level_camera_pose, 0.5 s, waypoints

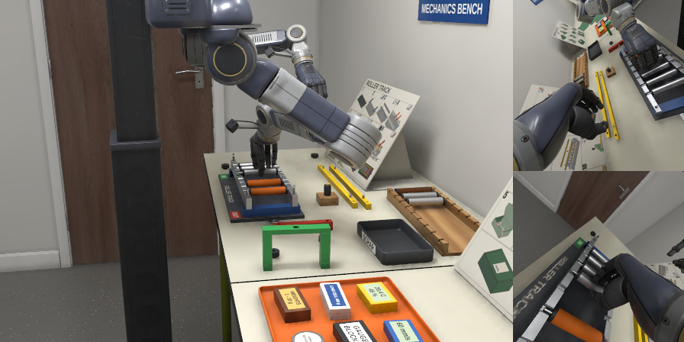R 2 440 1545, 1 99 15, -20 -15 97, 15, tips 16 30 124, 21 60 125, 4 59 126, -13 57 121, -28 55 109. L 146 308 1739, 0 100 0, -31 0 95, 26, tips 15 -26 125, 21 -67 126, 4 -67 125, -13 -68 122, -27 -69 109. Base. Camera 511, 0 28 96, 100 2 0
R501610636501599515480485597015t500500500i500500500m500500500r500500500l500500500 L537577685500600500469500595026t500500500i500500500m500500500r500500500l500500500 B500500500

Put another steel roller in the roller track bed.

R500612636501599515480485597001t498516495i499491497m500495497r500497499l500501500
